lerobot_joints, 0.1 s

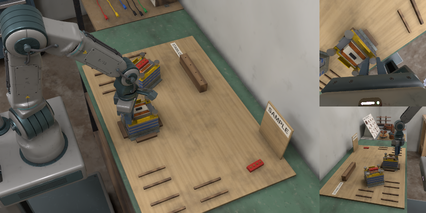R joints 70 12 67 139 -18 39 -135, 366 -40 120, 0 0 -100, -56 -83 0, 21. Torso joints 456. Base. Camera 144 -849 1138, 25 61 -76, 92 -39 -1
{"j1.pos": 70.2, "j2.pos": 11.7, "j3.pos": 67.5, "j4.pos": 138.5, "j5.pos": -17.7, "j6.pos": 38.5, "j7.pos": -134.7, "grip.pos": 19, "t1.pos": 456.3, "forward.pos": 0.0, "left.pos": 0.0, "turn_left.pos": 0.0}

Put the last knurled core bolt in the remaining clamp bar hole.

{"j1.pos": 64.2, "j2.pos": 10.2, "j3.pos": 60.6, "j4.pos": 138.3, "j5.pos": -14.5, "j6.pos": 37.8, "j7.pos": -114.0, "grip.pos": 10, "t1.pos": 456.2, "forward.pos": 0.0, "left.pos": 0.0, "turn_left.pos": 0.0}
